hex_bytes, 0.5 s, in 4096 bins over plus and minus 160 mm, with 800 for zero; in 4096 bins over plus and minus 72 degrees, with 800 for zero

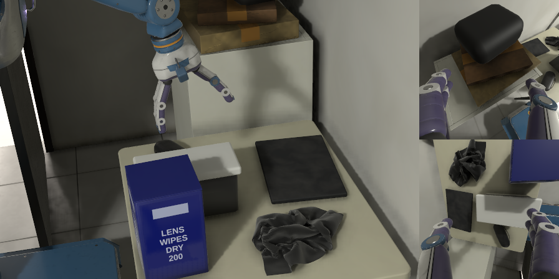R -75 666 1233, 23 97 3, -94 23 -26, 126, tips 0 -75 146, 12 74 147, -12 74 147. L -112 520 1836, 66 73 -17, -34 9 -94, 126, tips 0 75 145, 12 -74 147, -12 -74 147. Camera 924, -3 51 86, 100 7 0

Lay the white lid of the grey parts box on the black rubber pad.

72C773A068F78C81C20008008008008008008008008008007FF8007FF800800800000800800800800800800800800800
